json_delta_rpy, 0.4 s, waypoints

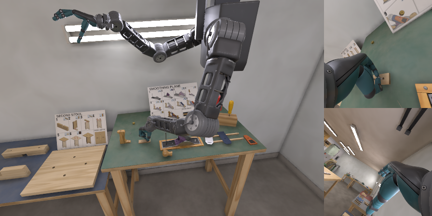R 720 126 699, 75 35 -57, 52 24 82, 96, tips 15 -12 123, 21 106 124, 4 106 125, -13 107 122. L 436 87 15, 16 13 -98, -66 75 -1, 0, tips 17 -35 106, 19 -53 107, 6 -43 68, -10 -41 61. Base. Camera 210 853 680, 11 -87 -47, -99 -10 -5

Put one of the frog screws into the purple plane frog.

{"right": {"position": {"x": -0.3, "y": -0.2, "z": -0.1}, "thumb": {"thumb_x": -0.1, "thumb_y": 0.1, "thumb_z": 0.0}, "index": {"index_x": 0.0, "index_y": -0.1, "index_z": 0.0}, "middle": {"middle_x": 0.0, "middle_y": -0.1, "middle_z": 0.0}, "ring": {"ring_x": 0.0, "ring_y": -0.1, "ring_z": 0.0}}, "left": {"position": {"x": -1.6, "y": 0.7, "z": 2.4}, "rotation": {"roll": 0.1, "pitch": 0.1, "yaw": 0.0}, "thumb": {"thumb_x": 1.7, "thumb_y": -2.8, "thumb_z": -0.6}, "index": {"index_x": 0.0, "index_y": 2.4, "index_z": -0.8}, "middle": {"middle_x": -0.1, "middle_y": -0.1, "middle_z": 0.0}, "ring": {"ring_x": 0.0, "ring_y": -0.1, "ring_z": 0.0}}, "base": {"forward": 0.2, "left": 0.1, "turn_left": 0.0}}
